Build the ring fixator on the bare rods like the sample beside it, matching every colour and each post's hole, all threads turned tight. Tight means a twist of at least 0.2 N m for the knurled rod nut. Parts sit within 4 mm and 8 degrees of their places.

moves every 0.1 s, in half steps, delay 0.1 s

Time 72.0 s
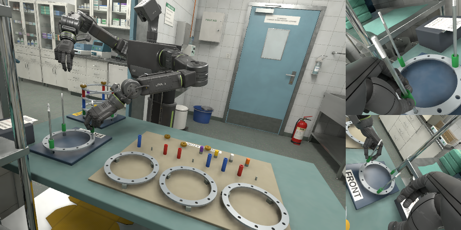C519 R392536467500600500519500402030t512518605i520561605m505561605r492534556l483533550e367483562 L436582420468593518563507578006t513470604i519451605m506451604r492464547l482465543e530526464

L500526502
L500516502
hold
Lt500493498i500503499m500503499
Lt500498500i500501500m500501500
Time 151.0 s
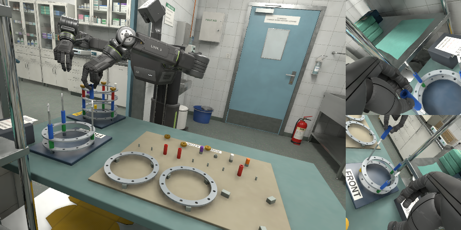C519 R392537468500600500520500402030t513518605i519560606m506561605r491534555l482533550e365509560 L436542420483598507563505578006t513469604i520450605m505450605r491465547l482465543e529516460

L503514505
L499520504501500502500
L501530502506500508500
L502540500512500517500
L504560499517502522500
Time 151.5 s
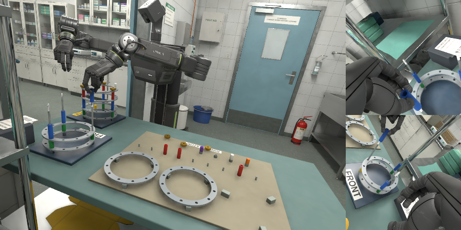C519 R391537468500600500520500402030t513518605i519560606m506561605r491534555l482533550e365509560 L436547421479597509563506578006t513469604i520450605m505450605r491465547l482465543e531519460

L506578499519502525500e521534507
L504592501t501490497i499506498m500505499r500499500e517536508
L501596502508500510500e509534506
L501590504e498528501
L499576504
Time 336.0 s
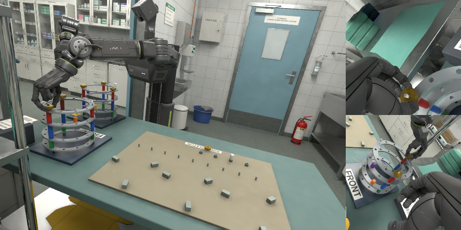C519 R392537468500600500519500402030t513518605i520561605m505561605r492534555l482533550e359509558 L411556397500600500568500574017t516476604i521445605m504448604r492464547l482465543e487508460

Li497514495
Lt494474489i497515495
Lt494472487i497517494m501509496
hold
Lt493472487
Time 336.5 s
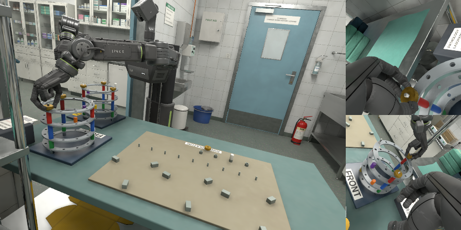C519 R392537468500600500519500402030t513518605i520561605m505561605r492534555l482533550e359509558 L411556397500600500575500566017t515476604i520445605m503448603r491464547l482465543e487509460

L499502504500510500500
L499502504500526500500
L499502504500540500500
L499502504500548500500
L499502504500544500500
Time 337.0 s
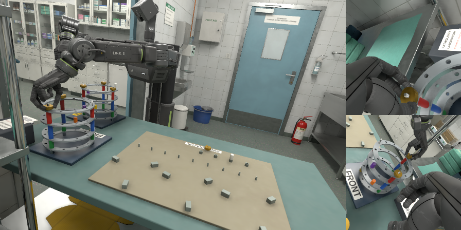C519 R392537468500600500519500402030t513518605i520561605m505561605r492534555l482533550e359509558 L411556397500600500583500556018t514476604i520444605m503447604r491464547l482465543e486511460

hold
Lt493472487
L499502506502508500500
hold
hold
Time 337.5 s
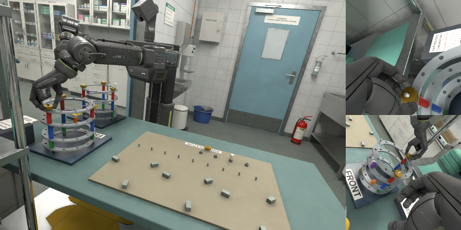C519 R392537468500600500519500402030t513518605i520561605m505561605r492534555l482533550e359509558 L411556397500600500590500543018t514476604i520444605m503448603r491464547l482465543e483513460

hold
L499502506500502500500t496479492i498514495m501507497
Lt497492498i499505499m501502499
Lt500501500i500499500m500499500
Li500499500m500498500
Lt499501500i500498500m500498500
Lt499501500i500498500m500497501
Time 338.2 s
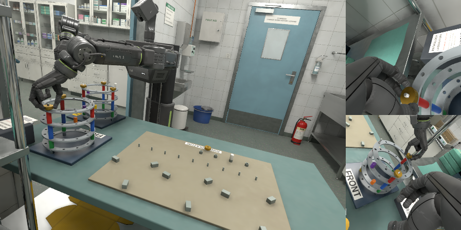C519 R392537467500600500519500402030t513518605i520561605m505561605r492534555l482533550e359509558 L411556397500600500591500542021t515479604i520443605m503447603r491464547l482465543e483513460

Lt499505500i500495500m500494501r500501501l500500501
Lt498505500i500497500m501493501
Li500498500m501495501r500501505l500502504
Lt499501500m501498501r500501504l500501503
Li500499500l501501504
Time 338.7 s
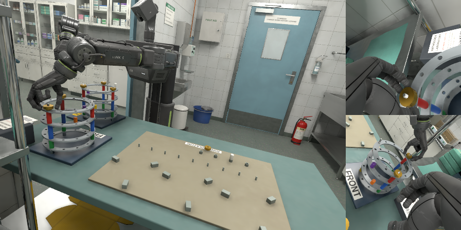C519 R392537467500600500519500402030t513518605i520561605m505561605r492534555l482533550e359509558 L411557397500600500591500542032t513484604i520439605m504439605r492465549l482466544e483514460

L501494504r500500502l501501503
L501492504500494500500m501500500
L501492504500464500500r500500502e513478499
L501494504500428500500l500500501
L503498505500400500500r500500502l500500501
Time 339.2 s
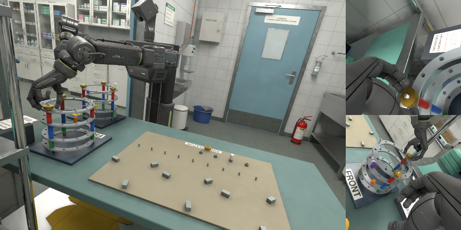C519 R392537467500600500519500402030t513518605i520561605m505561605r492534555l482533550e359509558 L411556397500600500586500551033t513484604i520438605m505438605r492466553l482467549e486511460

L501498506498388500500t500498500i500502500m500503500
L499498504498382501500t500495500i500504500m500505500
L497496503498386501500i500504500m500505500e433474522
L500496502498416501500t500496500i500504500m500505500
Lt500496500i500504500m500504500
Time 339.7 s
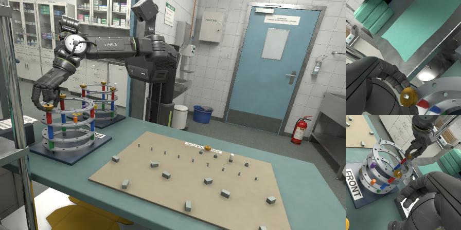C519 R392537467500600500519500402030t513518605i520561605m505561605r492534555l482533550e359509558 L411556397500600501528499596025t513480604i520442605m505443605r492466555l482467550e480503462

L501496502498480500500t500501500i500504500
Lt501494499i499502500m500503499
L501500504t502481494i499507498m499509496r500500498l500499498
L501504504500504500500t503469488i498512495m499514493l501500498
L501504504500528500500t504468486i498514495m499515493r500500498l501500498
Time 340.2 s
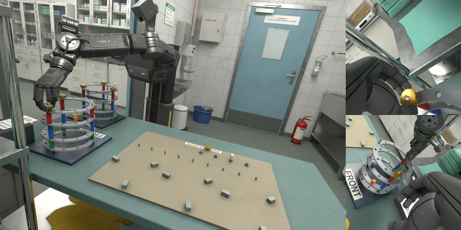C519 R392537467500600500519500402030t513518605i520561605m505561605r492534555l482533550e359509558 L411556397500600500514500599021t513479604i520445605m505446605r492466555l482467549e478503463

L501502502500556500500t504468486i498514495m500516493r500500498l501500498
L501502502500580500500m500516493r500500498
L501502502500590500500i498515495r500500498l500500498e538526486
L500502502500594500500t499470487r500500498l500500498
L499500504500590502500t496472488i498514495m499513494r500500498
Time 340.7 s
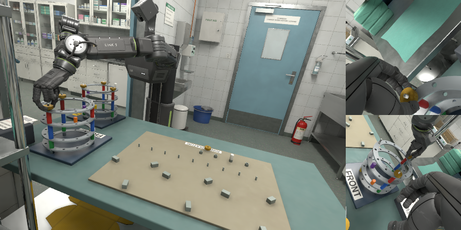C519 R392537467500600500519500402030t513518605i520561605m505561605r492534555l482533550e359509558 L411556397501600500549499587017t518476604i520446605m505448605r492466551l483467546e485505461

L499500504500566502500t492475490i498513495m499512495r500500498l500500498
L499500504497540503500t489477491i498512496m500509496r500499498l500499498
Lt486479492i498511496m501507497
L501500504500508502500t485481493m501505498
Lt484482493i499510497r499499499l500499499
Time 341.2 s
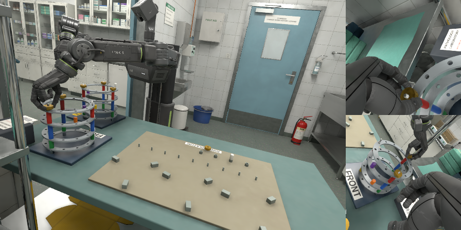C519 R392537468500600500519500402030t513518605i520561605m505561605r492534555l482533550e359509558 L411556397500600500580500561015t523475604i520446605m504450604r492465548l482466543e487510460

hold
hold
L501500504t494491498i500505499m501503499
Lt501500500i499500500m500501500r501500500
Lt500501500i500499500m500499500
Lt499502500i500499500
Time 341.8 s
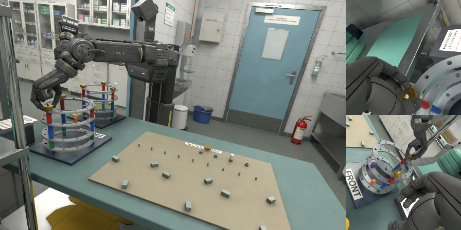C519 R392537467500600500519500402030t513518605i520561605m505561605r492534555l482533550e359509558 L411556397500600500580500560017t524477604i519444605m504449605r492465547l482465543e487510460

Lt498502500i500498500m500498500
Lt499503500i500497500m500497500
Lt495509501i500491500m500488500r499501503l500502502
Lt492508501i500493500m501486500l500502505
Lt492505500i500496500m501492500r500502504l500501503
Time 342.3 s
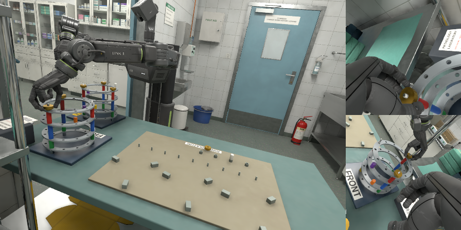C519 R392537467500600500519500402030t513518605i520561605m505561605r492534555l482533550e359509558 L411557397500600500580500560036t519485604i520436605m504437605r492465550l482467545e487510460

Lt494501500r500501505l500500502
Lt497500500l500499503
Lr500499503
L504490501t499500500r500500501l500500501
L510476494r500500501l501501502
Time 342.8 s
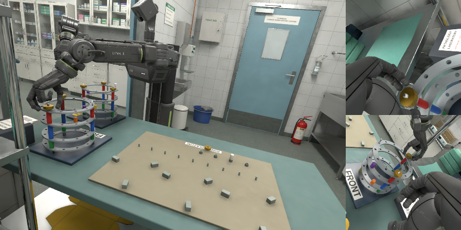C519 R392537467500600500519500402030t513518605i520561605m505561605r492534555l482533550e359509558 L411556397500600500580500560038t513486604i520436605m505435605r492466555l481466549e487510460

L529462488
L560450489500504500500
L591460498500506500500e579480494
L617484519500510500500
L632512535500512498500
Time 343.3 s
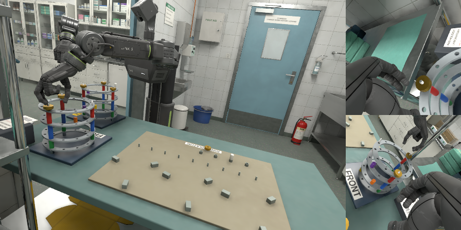C519 R392537467500600500519500402030t513518605i520561605m505561605r492534555l482533550e359509558 L423550395499600500582501558038t513486604i520436605m505435605r492466555l482467550e498507459

L637526546500514498500
L639532549500514498500
L638534550500514500500
L638534550502514500500
L638534550502514500500
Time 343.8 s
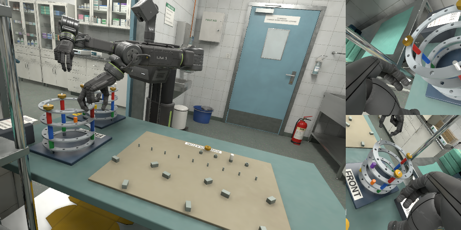C519 R392537467500600500519500402030t513518605i520561605m505561605r492534555l482533550e359509558 L451556404500600499587501550038t513486604i520436605m505435605r492466555l482467550e528511463

L638534550502514499500
L638534550500514498500
L638536550500514498500
L639534549500514500500
L639534549502516500500
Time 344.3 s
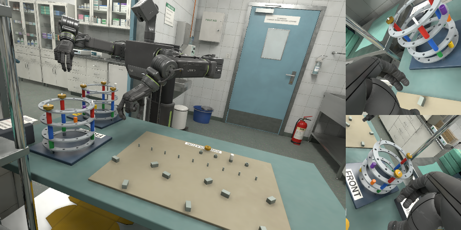C519 R392537467500600500519500402030t513518605i520561605m505561605r492534555l482533550e359509558 L476562412500600499591500542038t513486604i520436605m505435605r492466555l482467550e547516473

L639534549502516499500
Re501500496 L639536549502514499500e566520577
L639536549500514498500
L639536549500514500500
L638536550500514500500
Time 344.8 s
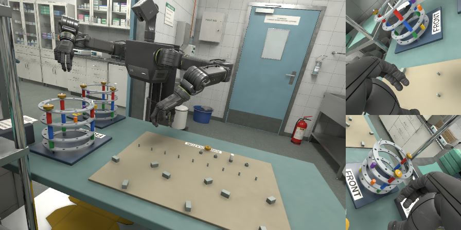C519 R392537467500600500519500402030t513518605i520561605m505561605r492534555l482533550e358509558 L504569421500600499594500533038t513486604i520436605m505435605r492466555l482467550e562520489

L639534549502514500500
L637534548502514499500
L637534548500514498500
L637534548500514498500
L631538547500514500500
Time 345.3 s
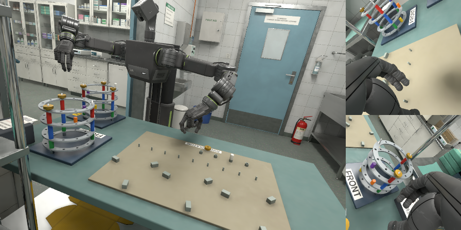C519 R392537467500600500519500402030t513518605i520561605m505561605r492534555l482533550e358509558 L534577431500600500597500523038t513486604i520436605m505435605r492466555l482467550e571524506

L616548541500512500500e510500527
L589554533e505490505
L557554519500504498500e499488494
L528544511
hold
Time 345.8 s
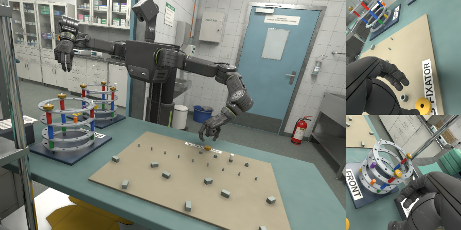C519 R392537467500600500519500402030t513518605i520561605m505561605r492534555l482533550e359510558 L551588437499600500598501517038t513486604i520436605m505435605r492466555l482467550e573524509

hold
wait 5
L498498501
hold
L498498501
hold
